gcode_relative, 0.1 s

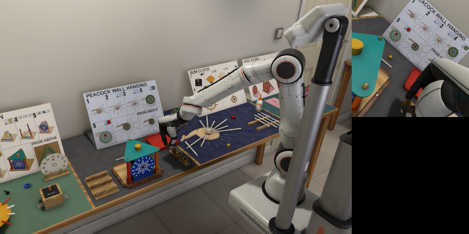R 559 246 105, 1 -1 -100, 99 10 1, 3, tips 22 48 176, 23 83 178, 9 62 95, -14 59 85, -31 57 77. Base. Camera -470 898 923, 73 -49 -48, -55 -84 2

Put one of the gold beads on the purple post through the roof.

G91 G1 X5.1 Y12.9 Z13.1 A-0.2 B0.2 C4.0 S0.0
M100 (middle) 0.0 0.5 -0.9
M100 (ring) 0.0 0.1 -1.0
